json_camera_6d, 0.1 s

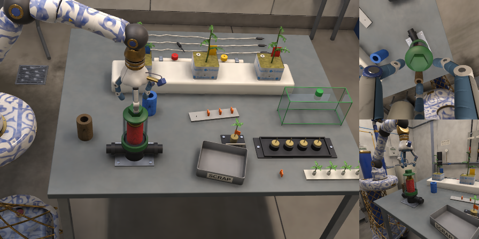R -145 -61 1513, -8 70 71, -79 39 -47, 68, tips 0 -42 146, 37 20 147, -36 22 146. Base. Camera 1326, 9 -69 -72
{"arm": {"position": [-0.145, -0.061, 1.513], "rotation": [0.608, 0.601, -0.518, -0.790, 0.393, -0.471], "gripper": 0.068, "thumb": [0.000, -0.042, 0.146], "index": [0.037, 0.020, 0.147], "middle": [-0.036, 0.022, 0.146]}, "base": [0.000, 0.000, 0.000]}

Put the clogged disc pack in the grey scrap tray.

{"arm": {"position": [-0.167, -0.074, 1.514], "rotation": [0.706, 0.545, -0.452, -0.704, 0.468, -0.534], "gripper": 0.070, "thumb": [0.000, -0.042, 0.146], "index": [0.037, 0.021, 0.147], "middle": [-0.037, 0.022, 0.147]}, "base": [0.000, 0.000, 0.000]}
